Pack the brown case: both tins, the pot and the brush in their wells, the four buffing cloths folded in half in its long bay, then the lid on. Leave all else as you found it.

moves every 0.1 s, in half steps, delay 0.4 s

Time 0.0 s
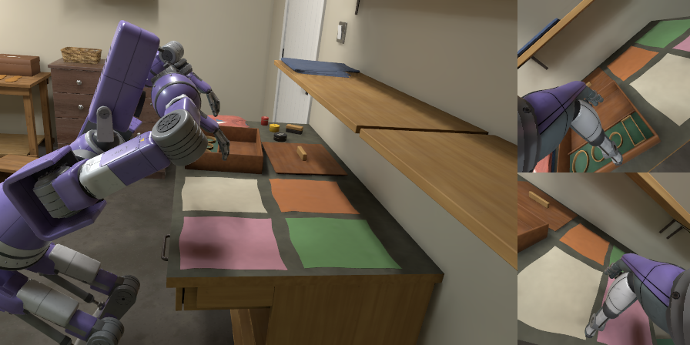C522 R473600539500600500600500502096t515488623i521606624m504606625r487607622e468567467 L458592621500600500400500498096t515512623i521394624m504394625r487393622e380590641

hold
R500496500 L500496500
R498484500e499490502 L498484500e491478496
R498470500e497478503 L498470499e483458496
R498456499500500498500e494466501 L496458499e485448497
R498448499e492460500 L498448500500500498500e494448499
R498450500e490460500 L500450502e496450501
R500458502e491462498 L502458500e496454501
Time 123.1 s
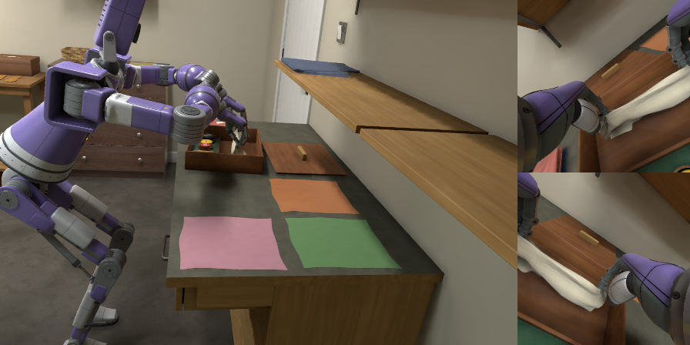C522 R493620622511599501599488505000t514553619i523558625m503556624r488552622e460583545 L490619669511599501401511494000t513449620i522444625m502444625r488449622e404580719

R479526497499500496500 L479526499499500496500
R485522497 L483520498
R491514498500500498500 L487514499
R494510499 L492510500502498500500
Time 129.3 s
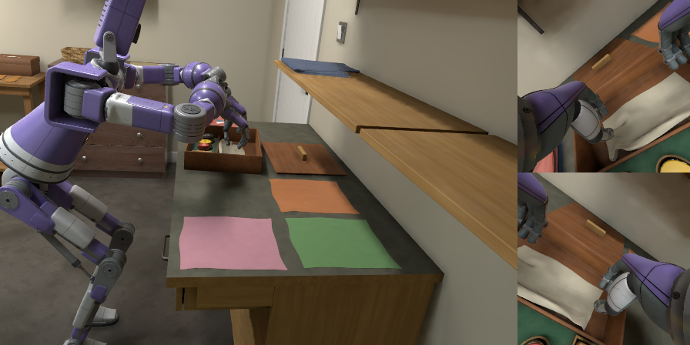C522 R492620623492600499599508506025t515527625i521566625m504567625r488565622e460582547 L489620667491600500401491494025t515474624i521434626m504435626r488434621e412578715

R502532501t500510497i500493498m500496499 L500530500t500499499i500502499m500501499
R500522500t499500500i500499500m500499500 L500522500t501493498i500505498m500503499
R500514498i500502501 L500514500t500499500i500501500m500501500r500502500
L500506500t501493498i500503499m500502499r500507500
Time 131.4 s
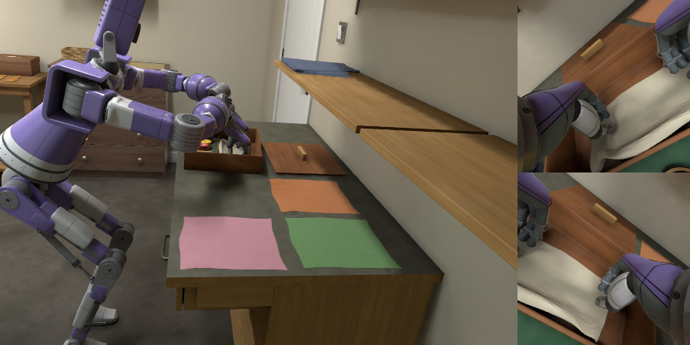C522 R494636624487599499599513506012t515533624i521560625m504560625r488561622e459590549 L491635667487599499401487494012t515467624i521440626m504440625r487439622e414584713

hold
R502504500
R504502501 L504502501
R504502501 L506502501i500499500
R506502501 L506502501i500498500
R508502500 L506502501
R508502500 L508502500m500499501
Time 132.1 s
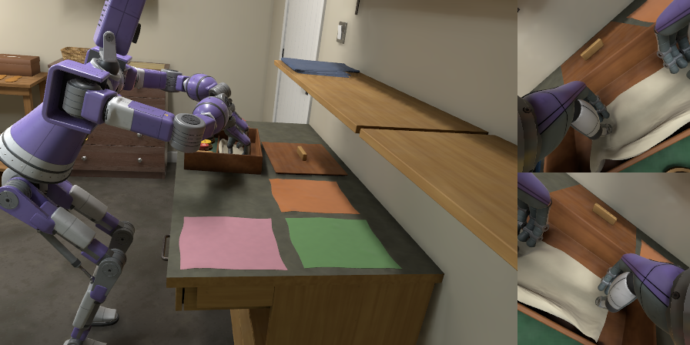C522 R494636624487599499599513506012t515533624i521560625m504560625r488561622e459590549 L491636667486599500401486494011t515467624i521440625m504440625r487439622e414584713

R506502501i500503500 L508502500i500497501
R506502501i500503501 L506502501
R506502501 L506502501m500498501
R506502501i500503501 L506504501
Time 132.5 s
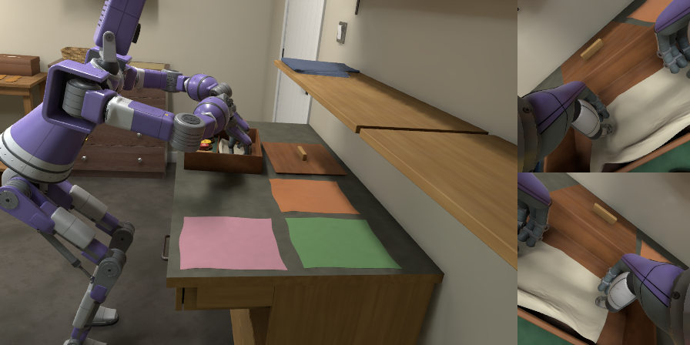C522 R495636624486599499599514506012t515533624i521559625m504560625r488561622e459590550 L492636667486599500401486494011t515467624i521441625m504440625r487439622e415585712

R506504501 L506504501
R506502501i500504501 L506502501i501498501
R506502501 L506502501
Lm500498500
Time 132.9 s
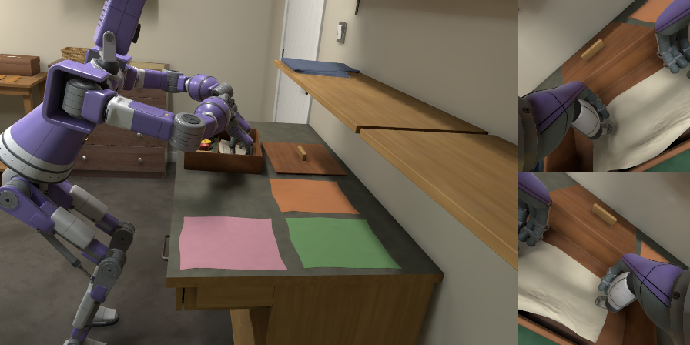C522 R497636624486599499599514506012t515533624i521559625m504560625r488561622e459590550 L494636667486599500401486494012t515467624i521440625m504440625r487439622e416585712

Li500498501
Ri501504501
hold
hold
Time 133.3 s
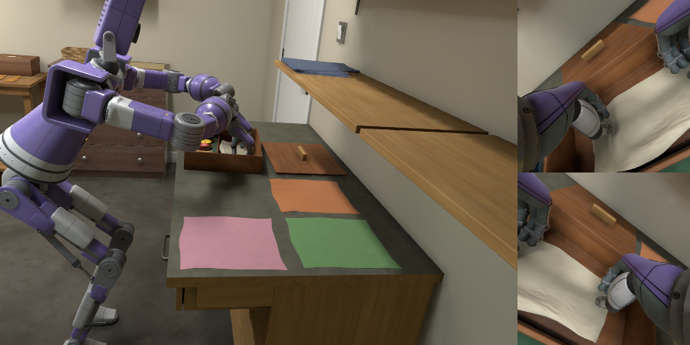C522 R498636624486599499599514506012t515533624i521560625m504560625r488561622e459589550 L495636667486599500401486494012t515467624i521440625m504440625r487439622e417585711

R502504501i500504501 L500504500i500497501m500501500
R504504501 L504506501
R504504501 L506506501
R506504501 L506504501
R508504500 L506504501
R506502501 L506504501i500495501
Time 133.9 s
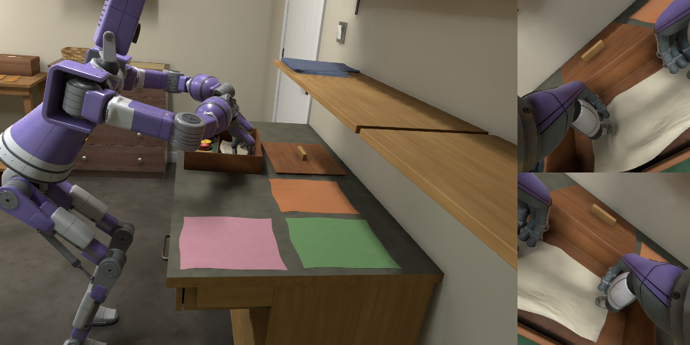C522 R498636624487599499599514506012t515533624i521560625m504560625r488561622e459589550 L495636667486599500401486494012t515467624i521440626m504439625r487439622e417585711

R506502501 L506502501
R506504501 L506502501
R506504501 L507504503
R506502501 L507504503
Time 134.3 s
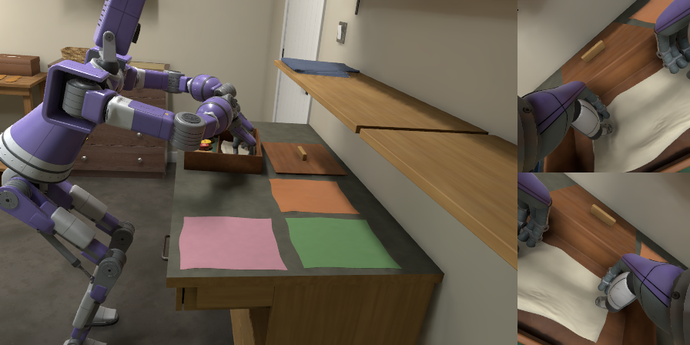C522 R500636624487599499599514506012t515533624i521560625m504560625r488561622e459589551 L497636667486599500401486494011t515467624i521441625m504440625r487439622e418585710

R506502501
hold
Ri500503501
hold
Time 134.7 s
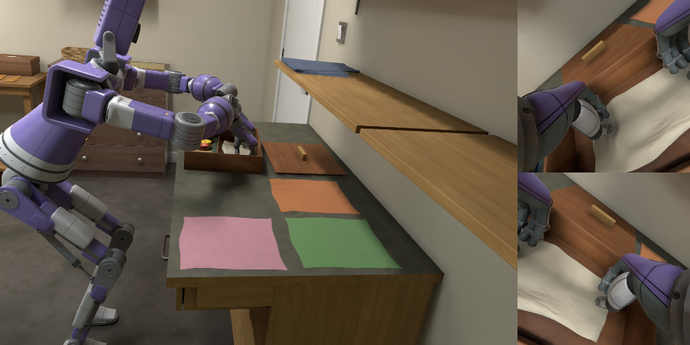C522 R501636625487599499599514506013t515533624i521560625m504560625r488561622e459589551 L498636667486599499401486494012t515467624i521440626m504440625r487439622e418585710

hold
R500500500 L500500500
R498492499i501502501 L500494500
R498482499502502500500 L500484500
R496472499501502498500i500499500 L498472500500500498500i500500499
R494466499i499497499 L496464499499500496500i500503499
R492460500500500498500i499498499m500501500r500501500 L494460499501500496500t500501500i500502499m500498500r500499500
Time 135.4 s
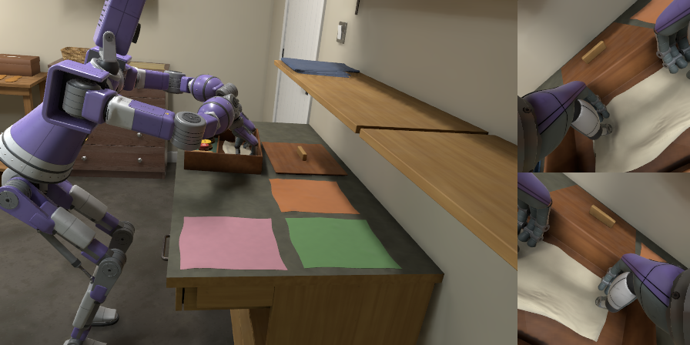C522 R501635625486599499599514506013t515533624i521561626m504560625r488561622e459589552 L498635667486599499401486494012t515467624i521439626m504440625r487439622e419585709

R491458496501500496500t500498500i500501499m500503500r500502500 L494460499501500496500t500502500i500499500r500498500
R490460494501500494500t500499500i500501500m500501500r500501500 L494460499499500496500i500499500
R492460492501500494500t500495500i500505500m500505500r500505500 L491460498501500494500t500505500i500495500m500495500r500495500
R491460490501500494500t501499500i500501500m500501500r500501500e503476487 L489460498500500492500t500501500i500499500m500499500r500499500
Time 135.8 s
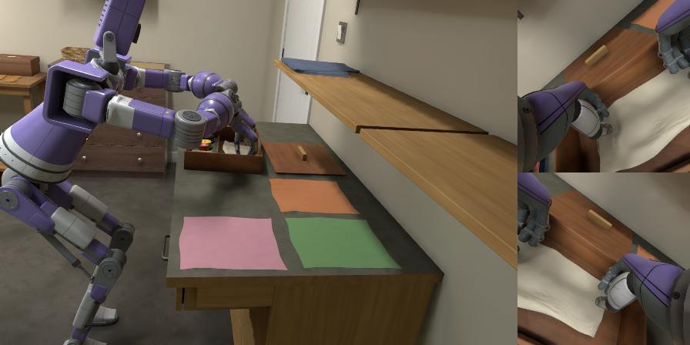C522 R500631624487599500599513505014t515533624i521563626m504560625r488561622e460587551 L498631667487599499401487494013t515467624i521437626m504440625r487439622e418583710

R491462486500500492500t501494500i500506500m500506500r500506500 L489462498500500492500t500506500i500494500m500494500r500494500
R490460484500500490500t500499500i500502500m500501500r500501500 L489460498500500492500t500501500i500499500m500499500r500499500
R492466483500500492500t500494500i500506500m500506500r500506500 L490464500500500492500t500507500i500494500m500493500r500493500
R495472487500500492500t500498500i500502500m500502500r500502500 L492472500500500492500t500502500i500498500m500497500r500498500e488484509
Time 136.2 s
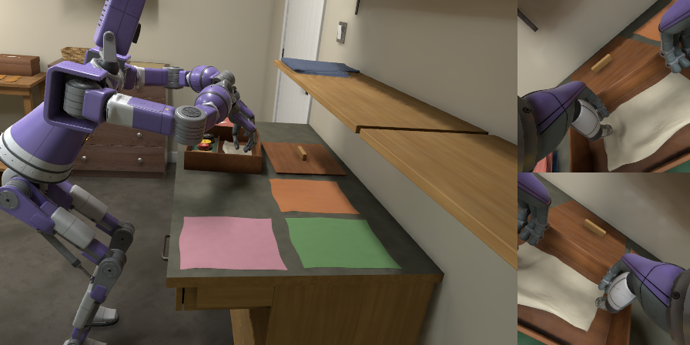C522 R498621623492600500600508505017t514531624i521563626m504563625r488563622e460584549 L497621667491600500401491494017t515469624i521437625m504437625r487437622e417581712

R496480491t500494500i500505500m500506500r500506500 L494480499501500494500t500506500i500494500m500494500r500494500
R496486493499500496500t500491500i500508500m500508500r500508500 L496484499501500496500t500508500i500493500m500493500r500493500
Rt500492500 Li500493500r500493500
L500498500
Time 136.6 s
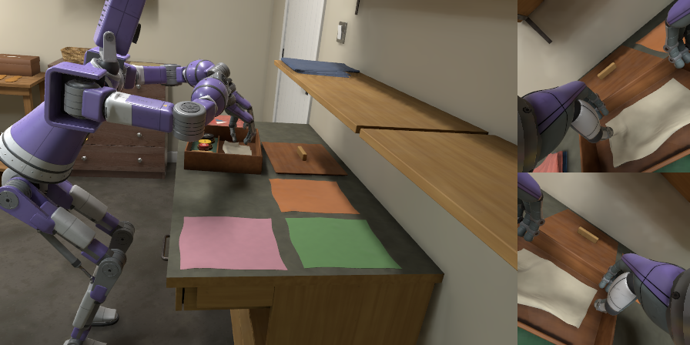C522 R497613620498600500600502505025t515527624i521567625m504567625r488567622e460579545 L494613667498600500400498494025t515473624i521433625m504433625r487432622e414578714

R500500500
hold
hold
B500499500
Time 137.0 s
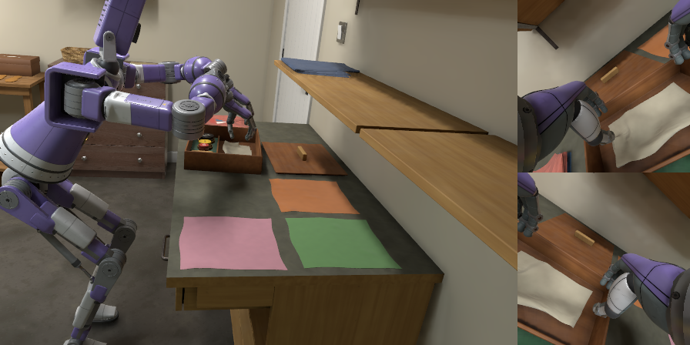C522 R496610618502600500600498505039t515520624i521574625m504574625r488575622e460578543 L494610666502600500400502494039t515480624i521426625m504426625r487425622e413576715

B500495500
R500500500 B500490500
B501486500
B501482500
B501478500
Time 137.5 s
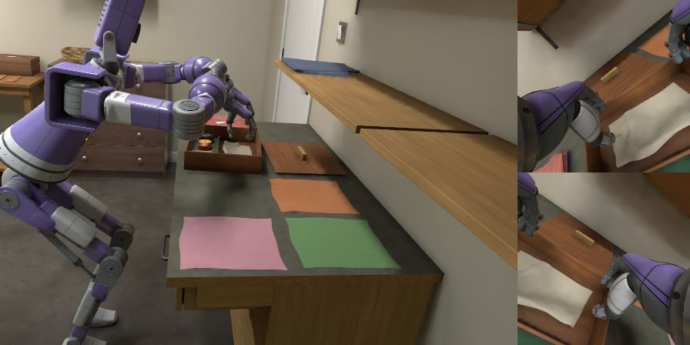C522 R496610618502600500600498505045t515517624i521577625m504577625r488577622e460578543 L494610666501600500400501494045t515483624i521423625m504423625r487423622e413576715

B501474499
B501471499
B501468500
B501466500
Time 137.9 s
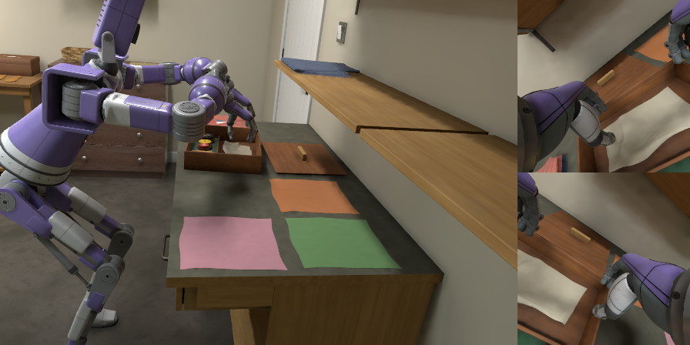C522 R497610612502600500600498505045t515517624i521577625m504577625r488577622e461578538 L495610660501600500400501494045t515483624i521423625m504423625r487423622e414576709

B501465499
B501463499
B501462500
B501462500
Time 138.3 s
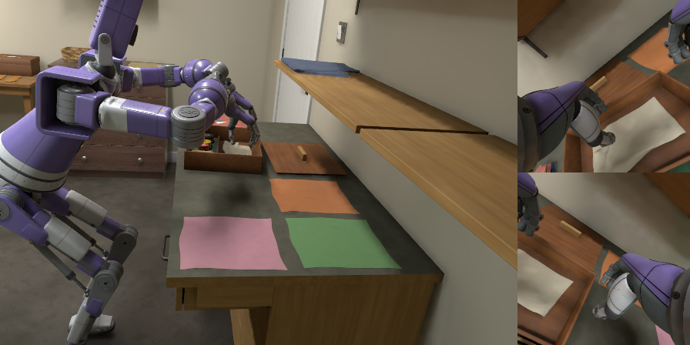C522 R499610599502600500600498505045t515517624i521577625m504577625r488577622e463578526 L497610647501600500400501494045t515483624i521423625m504423625r487423622e416576697

B502462499
B502463499
B501464500
B501465500
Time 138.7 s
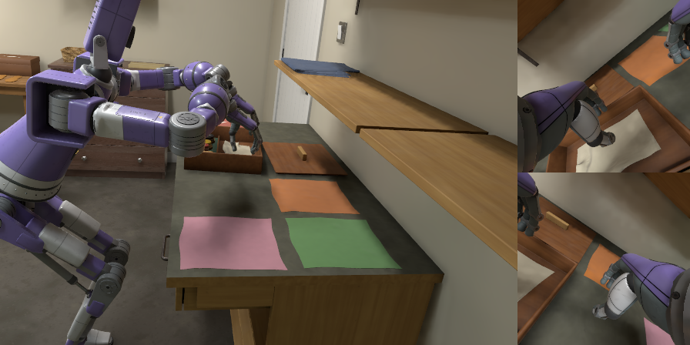C522 R501610583502600500600498505045t515517624i521577625m504577625r488577622e465578510 L499610631501600500400501495045t515483624i521423625m504423625r487423622e418576681

B501468500
B501471499
B501475499
B501479500
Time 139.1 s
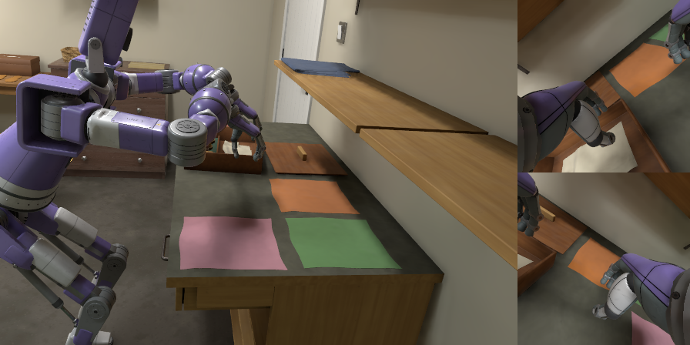C522 R504610567502600500600498505045t515517624i521577625m504577625r488577622e467578494 L501610615501600500400501495045t515483624i521423625m504423625r487423622e420576665

B501482500
B500486500
B500490500
B500495500
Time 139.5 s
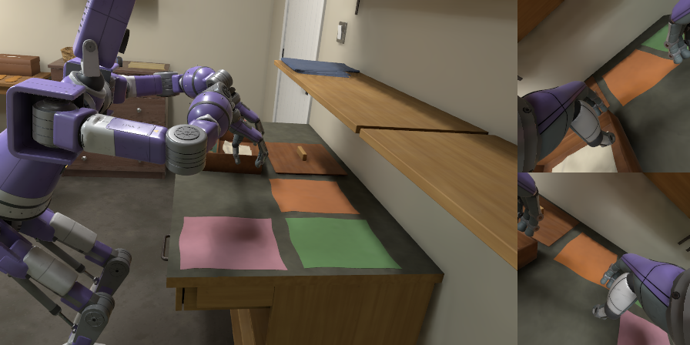C522 R505610555502600500600498504045t515517624i521577625m504577625r488577622e469578481 L503610603501600500400501495045t515483624i521423625m504423625r487423622e422576653

hold
hold
hold
hold
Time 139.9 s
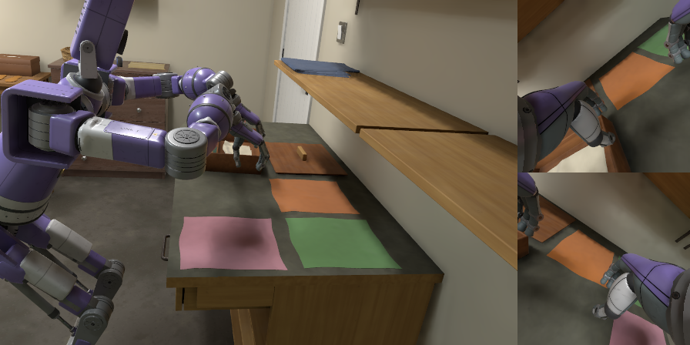C522 R506610549502600500600498504045t515517624i521577625m504577625r488577622e470578475 L504610597501600500400501495045t515483624i521423625m504423625r487423622e423576646

hold
R499500488 L499500488
R500500473500498500500 L498500474
R500500455 L496500456500498500500
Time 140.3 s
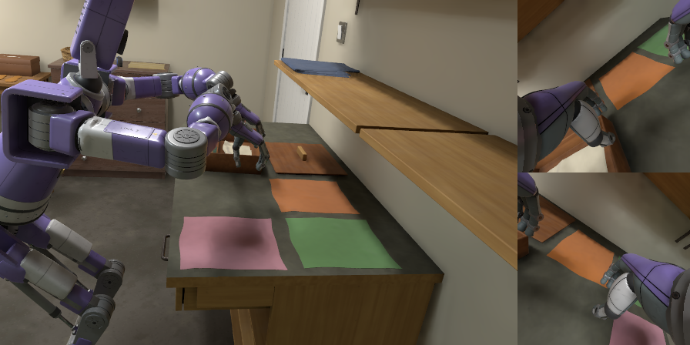C522 R506610549502600500600498504045t515517624i521577625m504577625r488577622e470578475 L504610597501600500400501495045t515483624i521423625m504423625r487423622e423576646

R499502443500498500500t500499500m500501500 L495502442m500499500r500499500
R498504429500496500500 L493502428500496500500
R498504420 L492502420
R499502416500496500500e471500419 L490504414500498500500e550498458
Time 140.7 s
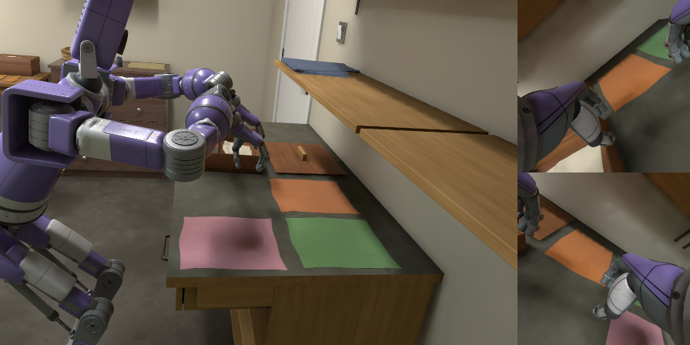C522 R506610546502600500600498505045t515517624i521577625m504577625r488577622e469578472 L503610594501600500400501495045t515483624i521423625m504423625r487423622e425576645

R497504418t500499500i500501500r500501500e465496420 L491504416500498500500t500501500i500499500m500499500e549496456
R495506417500496500500 L491504416500496500500e550500449
R495506415i500501500m500501500r500501500 L490506414i500499500r500499500e550502441
R495506417i500501500 L491508416500498500500i500499500e546502440
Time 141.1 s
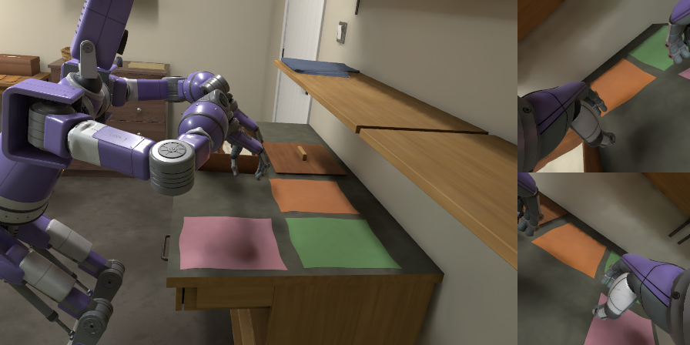C522 R505610532502600500600498507046t515516624i521577625m504578625r488577622e465580458 L502610580501600500400501492045t515483624i521423625m504423625r487422622e433578639

R495506417500498500500t500499500i500501500r500501500 L491506416t500501500i500499500m500499500
R493510417 L491508418500498500500r500499500
R493508417499498502500t500499500i500501500m500501500r500501500 L489508416t500501500i500499500
R493508417 L489510416500498500500
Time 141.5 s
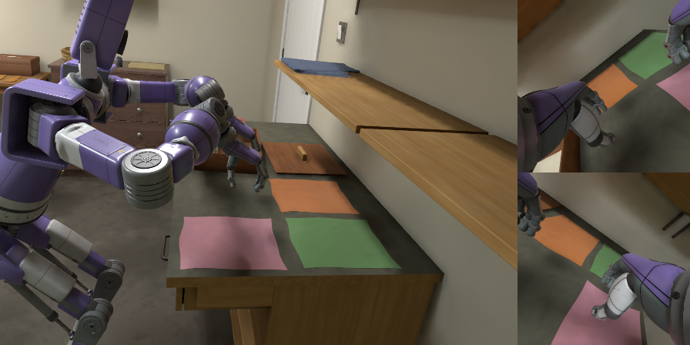C522 R504611512502600500599498510048t515516624i521578625m504578625r488578622e457580441 L500611560502600500401502490047t515484624i521422625m504422625r487422622e444577628

R491510418500498500500t500499500i500501500m500501500r500501500 L489512416t500501500i500499500m500499500r500499500e530500427
R491514418r500501500 L489514418e526500426
R491518418t500499500i500501500m500501500r500502500 L487516417t500502500i500499500m500499500r500499500e522504425
R492524422r500501500 L489522418500498500500e517510424
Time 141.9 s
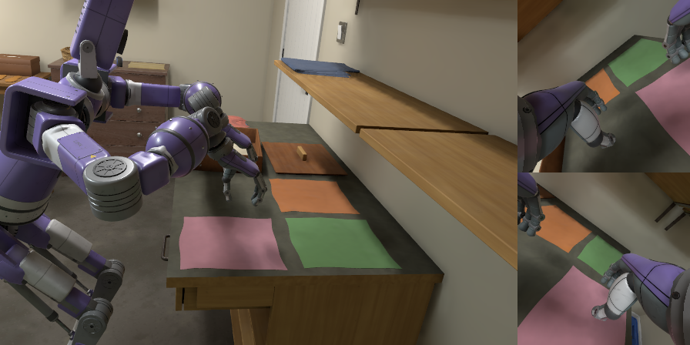C522 R503613494502600500599498511049t515515624i521579625m504579625r487579622e445580426 L497613542502600500401502489049t515485624i521421625m504421625r487421622e452578613

R493530426500498500500 L492530424e511514425
R496548439 L496550439e505524441
R503564458 L500564457e499532461
R505566478 L505564476e497532478
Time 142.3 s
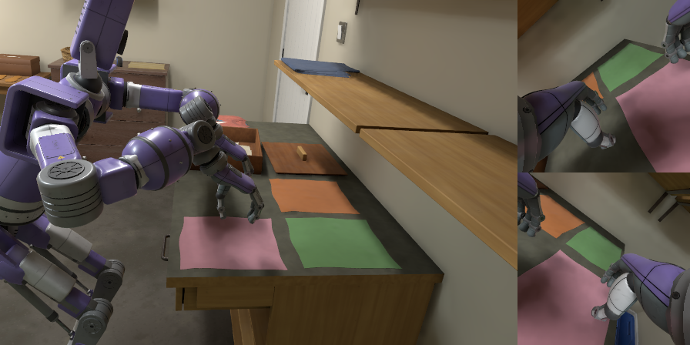C522 R501617477502600500599498512051t515514624i521580625m504580625r487581622e430579416 L495616524501600501401502488051t515486624i521420625m504420625r487420622e458579597

R506556488 L506558488e495530489
R505540495 L505542497e496522499
R504526499 L503526497
R502514500 L502512500
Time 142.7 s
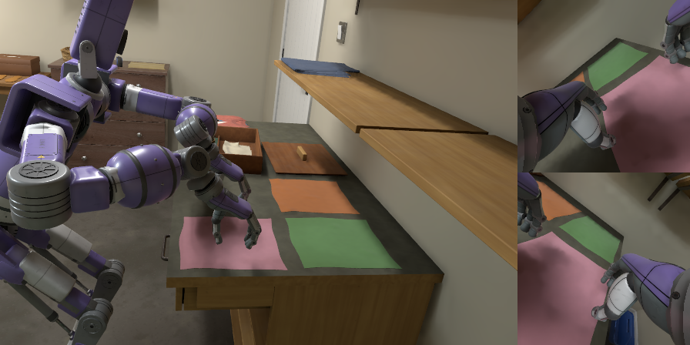C522 R500626466502600500599498513051t515514624i521580625m504580625r487581622e420578411 L494626513501600501401501487052t515487624i521420625m504420625r487420622e459584585

L500504500500498500500
hold
hold
hold
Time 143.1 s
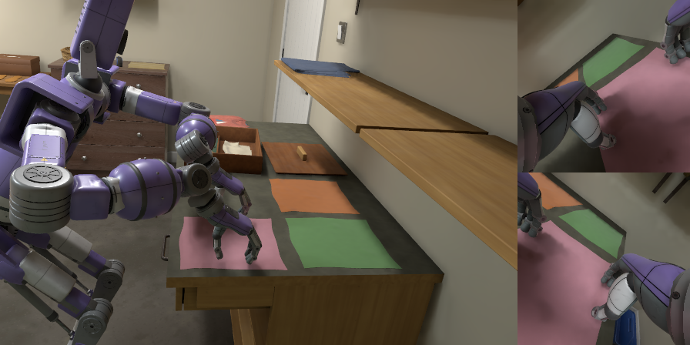C522 R501635464502600500599498513051t515514624i521580625m504580625r487581622e420580411 L495635511501600501401502487052t515487624i521420625m504420625r487420622e459588583

hold
R500504502t500496500i500503500m500503500r500503500 L500504500t500503500i500497500m500497500r500496500
R500512502 L500514500
R500518500i500503500 L500518500i500497500r500497500
R500516498 L500516500
R500514498 L500514500t501500500
